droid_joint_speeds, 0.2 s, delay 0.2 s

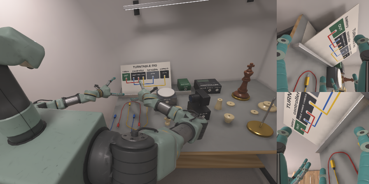R joints 59 32 -72 90 20 -36 -107, 712 -73 105, 84 44 -31, -32 -4 -95, 142, tips 0 -82 147, 71 41 147, -71 41 147. L joints 62 36 -74 90 16 -39 -93, 731 132 124, 90 -34 -29, 33 6 94, 142, tips 0 82 147, 71 -41 147, -71 -41 147. Torso joints 330. Base. Camera -116 -290 629, 82 23 -51, 21 -97 -10

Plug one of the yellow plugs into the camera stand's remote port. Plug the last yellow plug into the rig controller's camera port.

[0.00, 0.00, 0.00, 0.00, 0.00, 0.00, 0.00, 0.00, 0.000, 0.000, 0.000, 0.000, 0.000, 0.000, 0.000, 0.000, 0.000, -0.01, -0.01, 0.00, -0.01, -0.01, 0.01, 0.00, 0.00, 0.000, 0.000, 0.000, 0.000, 0.000, 0.000, 0.000, 0.000, 0.000, 0.000, 0.000, 0.000, 0.00]
